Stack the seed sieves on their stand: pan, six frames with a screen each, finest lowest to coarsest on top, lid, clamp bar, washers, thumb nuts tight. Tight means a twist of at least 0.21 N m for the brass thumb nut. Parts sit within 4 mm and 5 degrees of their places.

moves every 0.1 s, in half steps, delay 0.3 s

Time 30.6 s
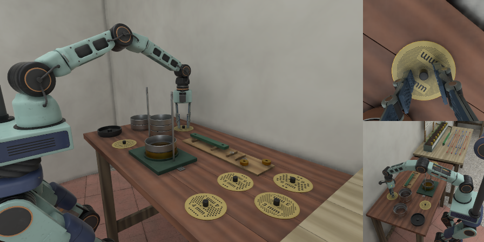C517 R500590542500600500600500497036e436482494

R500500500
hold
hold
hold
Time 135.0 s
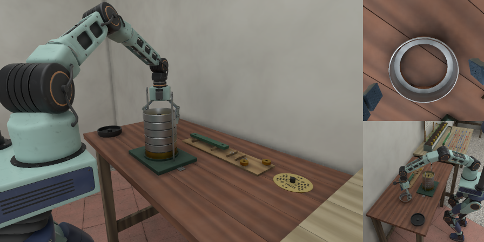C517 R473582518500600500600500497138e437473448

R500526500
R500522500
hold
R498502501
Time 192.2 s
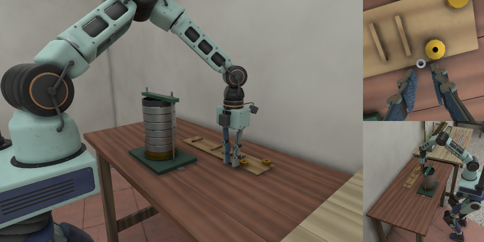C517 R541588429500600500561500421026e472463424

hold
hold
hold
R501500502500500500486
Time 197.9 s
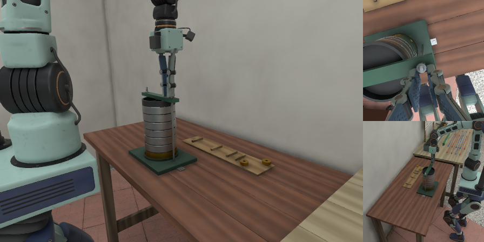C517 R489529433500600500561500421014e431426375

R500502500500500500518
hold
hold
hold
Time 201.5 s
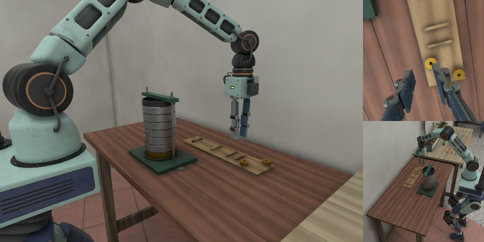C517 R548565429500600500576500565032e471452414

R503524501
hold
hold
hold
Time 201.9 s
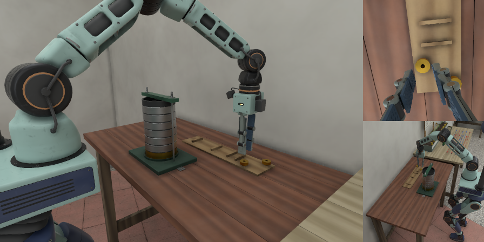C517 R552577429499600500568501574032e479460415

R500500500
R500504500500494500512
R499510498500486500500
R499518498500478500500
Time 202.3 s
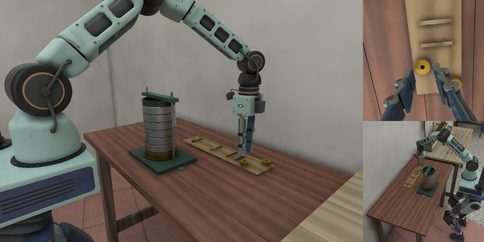C517 R552578429500600500568500573032e479460415

R497520499500474500500
R497524499500476500500
R498528501500482500500e506512506
R499528498500490500500
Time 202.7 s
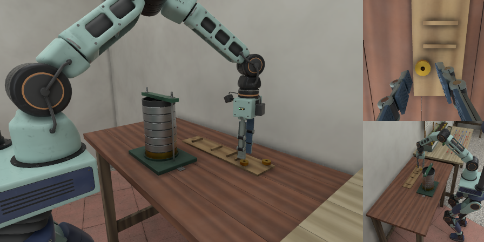C517 R552580429500600500558500581044e480461414

R500522500
R502514499
hold
hold
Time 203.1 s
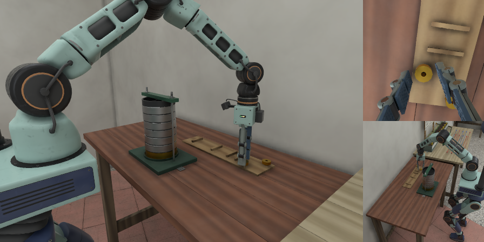C517 R552586429500600500549500587044e482463415

hold
R500500500500500500460
R500500500500500500460
R500500500500500500460
R500500500500500500461
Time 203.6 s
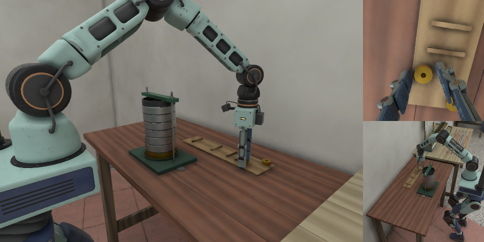C517 R552587429500600500549500587044e483464415

hold
hold
R500494500
R500484500
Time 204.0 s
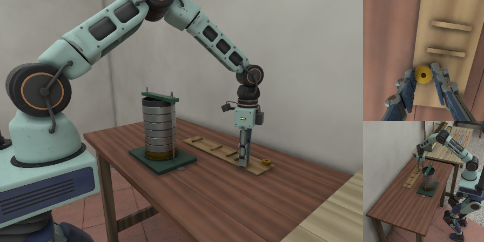C517 R552587429500600500549500587028e483464415

R496466500500498500500
R492446503500496500500
R479428508500490500500
R458420516500480500500
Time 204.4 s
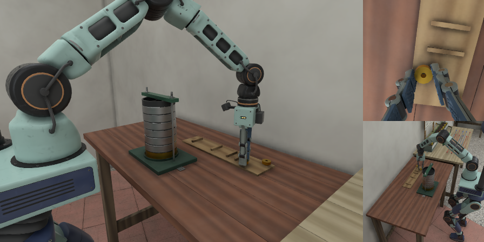C517 R552586429500600500549500587028e482463414

R442420524500472500500e437444490
R434420527498468501500
R433424528498468501500
R431424529498468501500
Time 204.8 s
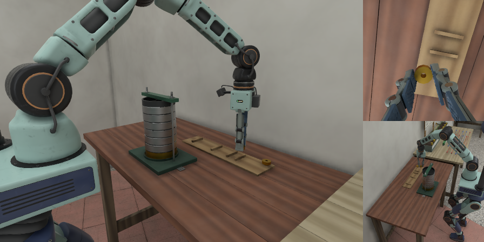C517 R547571431500600501541499591028e475454411

R431424529499468503500
R432424531499466503500
R433426528498466501500
R429424530498466501500
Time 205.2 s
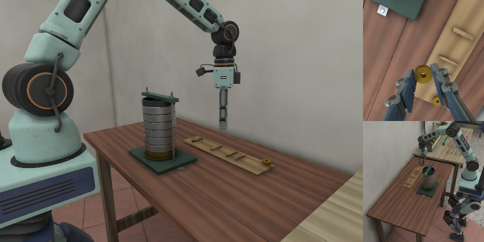C517 R532554437501600500518499598028e460442406

R429426530499466503500
R429432530499466503500
R427440531500464500500
R426448532500464500500
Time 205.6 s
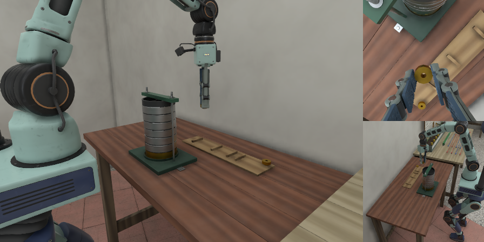C517 R517537443501600500492500600028e448434398

R426456532499464503500
R427464531499466503500
R427472531501466502500
R426482529500464500500
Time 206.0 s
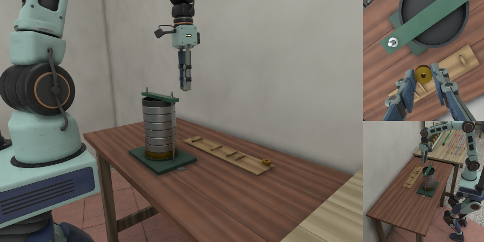C517 R500523449501600500465500594028e439430390

R425490530498464501500
R426496532498464501500
R430502532501466502500
R429508530501466502500
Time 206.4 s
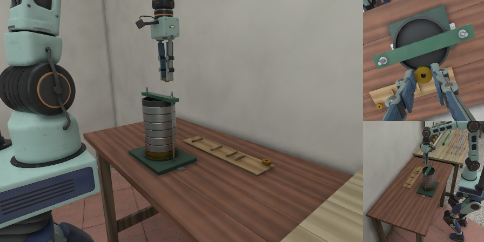C517 R484517456501600500441500581028e434428385

R442514524501472502500
R465518515500482500500
R485514507501492502500
R495506503
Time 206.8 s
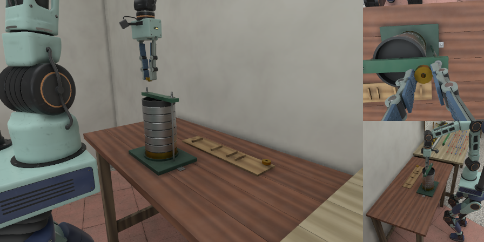C517 R468517462500600500421500562028e431428384

hold
hold
R505500504
R508502509
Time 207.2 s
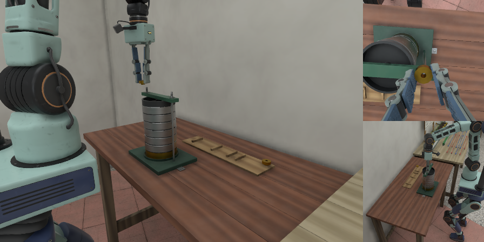C517 R463520465500600500416500555028e431428385

R510502513
R510502513
R508504509
R504504507
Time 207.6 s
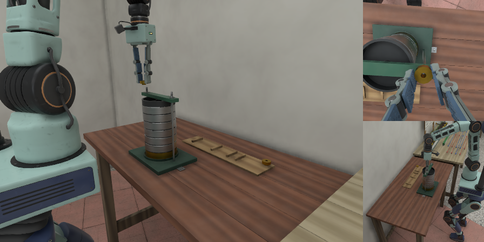C517 R464521466499600500417500555028e431428386

R502504503
R500506500
R500508500
R500506500
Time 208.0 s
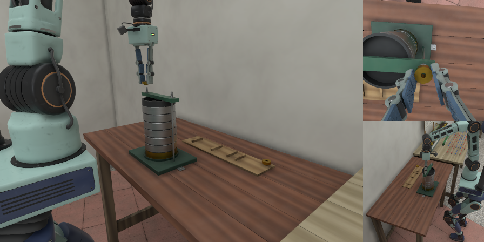C517 R465521468500600500417500555028e432429389

R500508500
R500508500
R500508500
R499510498
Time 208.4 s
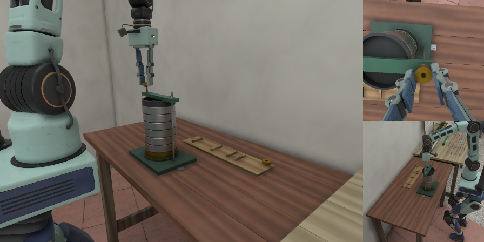C517 R465523468500600500417500555028e432429389

hold
hold
hold
R499504498
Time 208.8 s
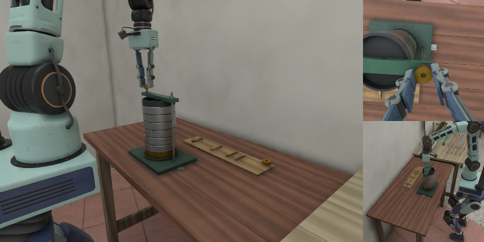C517 R465525468500600500417500555028e432429390

R499510498
R499512498
R499510498500506500500
R499506498500546500500
R499504498500586500500
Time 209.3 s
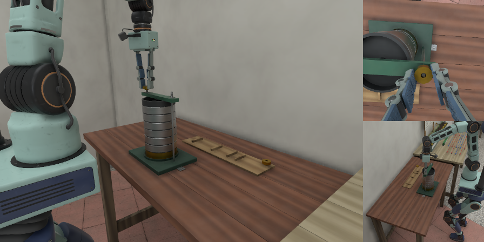C517 R465526468500600501417500555028e433429390

R499504498498604501500e491500508
R499504498499610503500
R499504498501610502500
R499504498501610502500
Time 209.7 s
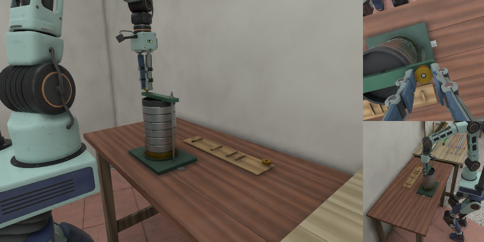C517 R465527468500600501447500585028e432429390

R499504498501608502500
R499504498501608502500
R499504498501610502500
R499504498501608502500
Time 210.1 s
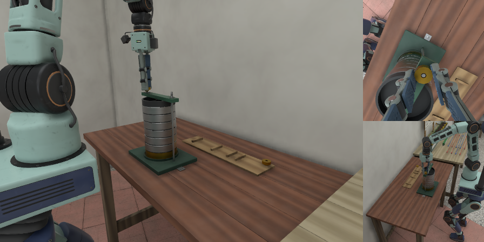C517 R465527468500600500527500596028e431429391

R499504498499608503500
R498504497499610503500
R498504497498610501500
R498504497499608503500
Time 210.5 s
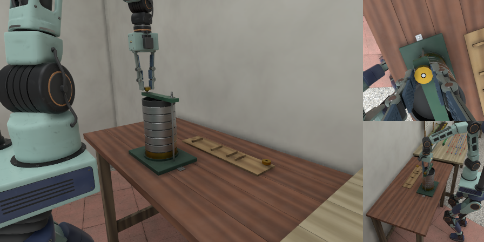C517 R465527468500600501589499547028e430429391

R498504497501610502500e490502506
R498504497501610502500
R496504498499608503500
R496506498499610503500
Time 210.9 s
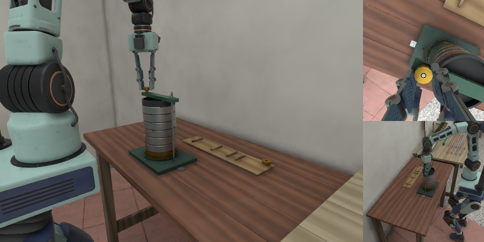C517 R466527468500600500594500466028e430429392

R496506498499608503500
R496506498499608503500
R496506498501610502500
R496506498501610502500
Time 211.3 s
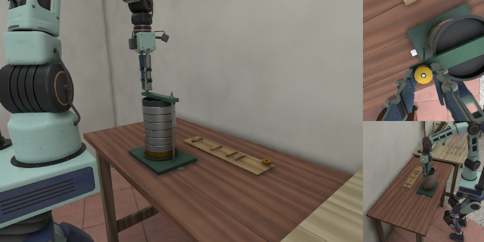C517 R466527468501600500539500408028e428429393

R496506498501608502500
R496506498499610503500
R496506498499610503500
R496506498501608502500e488502507
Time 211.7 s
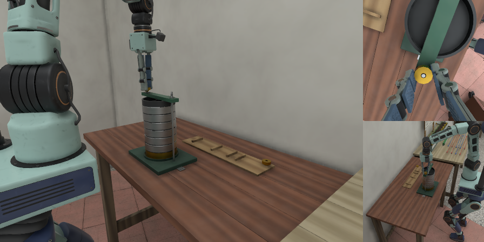C517 R466527468501600500459500409028e427429393

R496506498501608502500
R497506499499602503500
R497506499498562501500
R497506499498522501500
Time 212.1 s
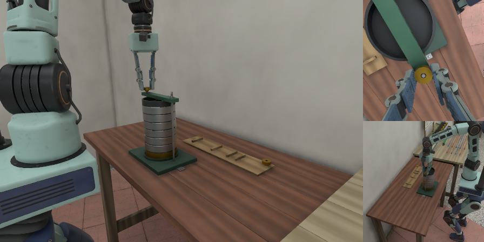C517 R466527468500600501405501468028e426429394

hold
hold
R497506499498500501510
R497506499498500501509
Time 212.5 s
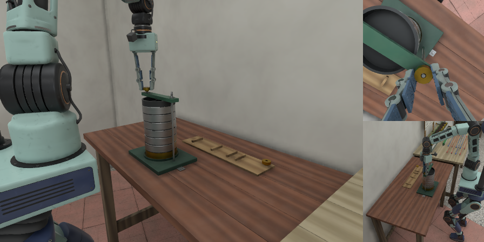C517 R466527468500600501400500506028e424430394

hold
hold
R502498499500476500500
R500498500500432500500
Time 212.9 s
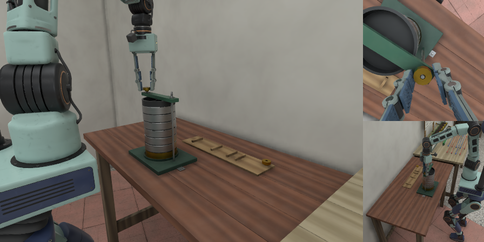C517 R465528468500600500400500506037e424430395

R500500500500404500500
R500500500500394500500
R500500500500392500500
R500500500500392500500
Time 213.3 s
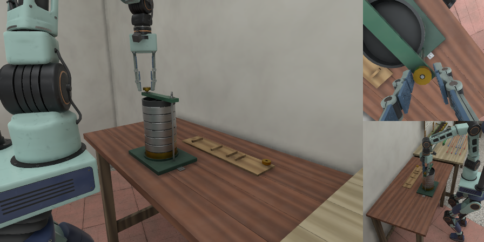C517 R465528468500600500404500472037e425430395

R500500500500390500500
R500500500500394500500
R500500500500392500500
R500500500500392500500
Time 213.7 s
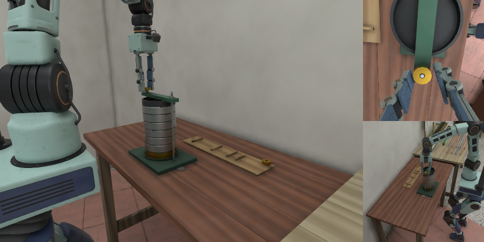C517 R465528468500600500455500411037e427429394

R500500500500392500500
R502500499500394500500
R502500499500392500500
R500500500500394500500
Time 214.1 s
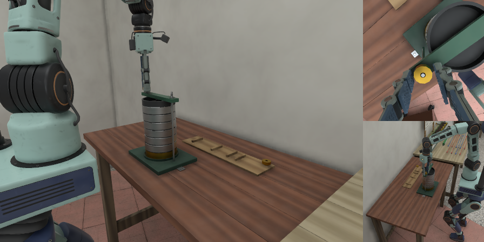C517 R465528468500600500535500406037e428429393

R498500501499392498500
R500500500499394498500
R500500500500392500500
R500500500500392500500e497500499
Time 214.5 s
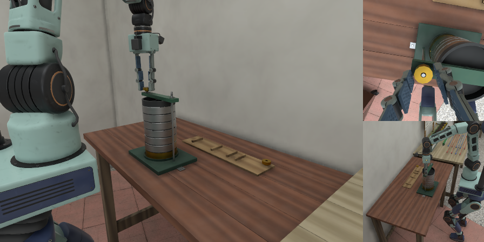C517 R465528468500600500592500462037e430429392

R500500500500392500500
R498500501500392500500
R502500499499394498500
R502500499499392498500
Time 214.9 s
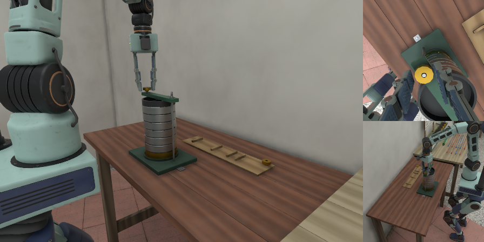C517 R465528468500600500591500542037e430429392

R500500500500394500500
R500500500500394500500
R500500500500392500500
R500500500500392500500
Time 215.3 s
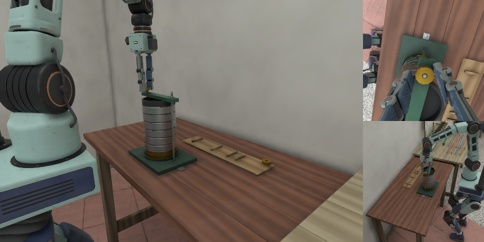C517 R465528468500600500531500595037e431429392

R500500500500392500500
R500500500500394500500
R500500500500418500500
R500500500500460500500
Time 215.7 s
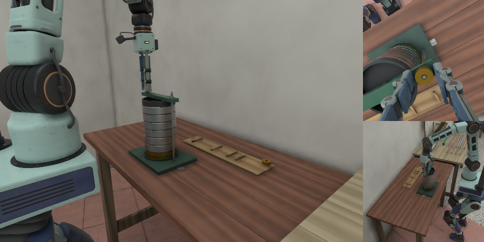C517 R465528468500600500451500587037e432429391

hold
hold
R500500500502500499463
hold
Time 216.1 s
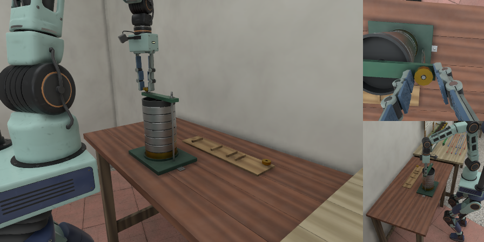C517 R465528468500600500416500555037e433429391

hold
hold
hold
hold
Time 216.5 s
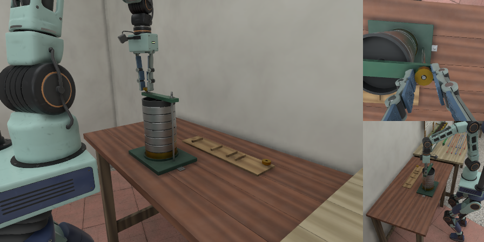C517 R465528468500600501416500554029e433429390

R501500502500508500500
R501500502500546500500
R501500502500586500500
R501500502500606500500
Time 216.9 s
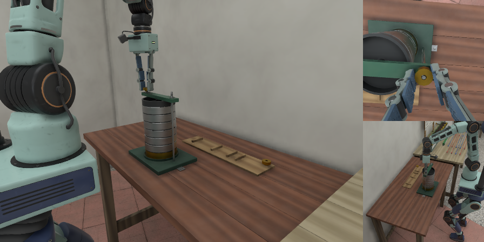C517 R465528468500600500417500555028e433429390

R501500502500608500500
R502500499501608502500
R502500499501608502500e490500504
R502500499501610502500
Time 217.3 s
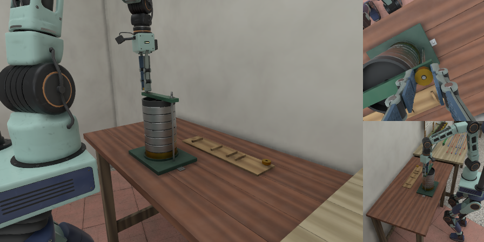C517 R465528468500600500466500594028e432429391

R501500497500610500500
R501500497500608500500
R501500494500606500500
R501500494500608500500
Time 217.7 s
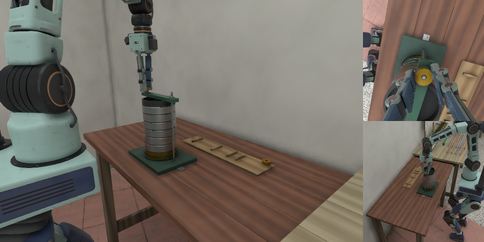C517 R465528468500600500547500588028e431429392

R500500496500608500500
R499500494500608500500
R499500494501606502500
R499500494501608502500
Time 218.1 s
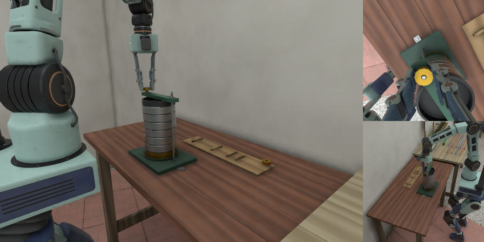C517 R465528469500600500597500526028e430429392

R497500495499608503500
R497500495499608503500e490500506
R494500494499608503500
R495500496499606503500
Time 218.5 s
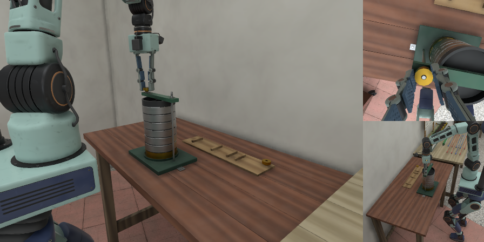C517 R466528469501600501585500447028e430429392

R495500496499606503500
R493500497499608503500
R493500497501606502500
R493500497501606502500
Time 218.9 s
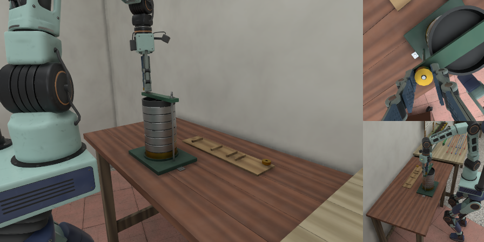C517 R466528468501600500519500402028e428429393

R494500499501608502500
R493500500501608502500
R494500501501608502500e489502505
R496500500501606502500
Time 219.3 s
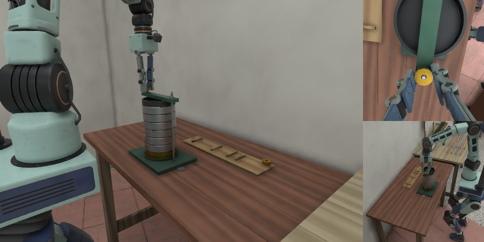C517 R466528468501600500441500419028e427429394

R496500500501600502500
R497500502501562502500
R497500502501520502500
hold
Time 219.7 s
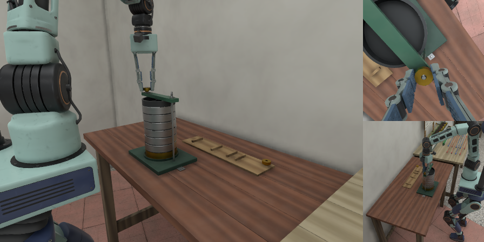C517 R466528468501600499401500488028e425430395

R497500502501500502500
hold
R497500502501500502510
R497500502501498502509
hold
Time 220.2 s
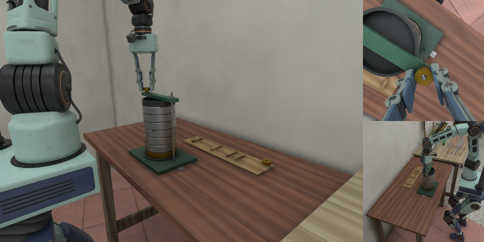C517 R466528468500600499400500507028e425430395

hold
R502500499500492500500
R500502500500454500500
R500500500500414500500
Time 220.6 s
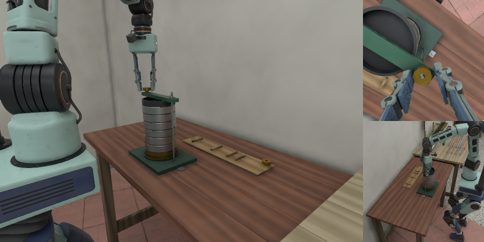C517 R465528468500600500400500506037e425430395

R502500499500396500500
R500500500500394500500
R500500500500392500500
R500500500500392500500
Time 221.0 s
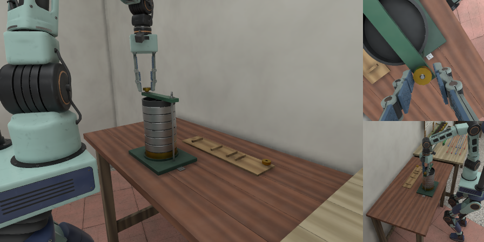C517 R465528468500600500407500463037e425430394

R500500500500394500500
R500500500500394500500
R500498500500392500500
R500500500500392500500
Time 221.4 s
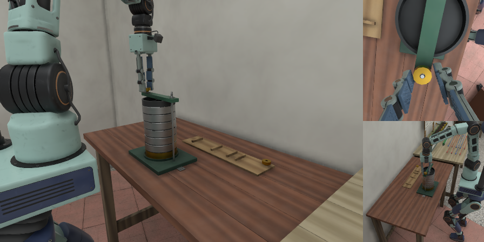C517 R465528468500600500465500407037e427429394

R500500500500394500500
R500500500500392500500
R500500500500392500500e497500499
R500500500500392500500
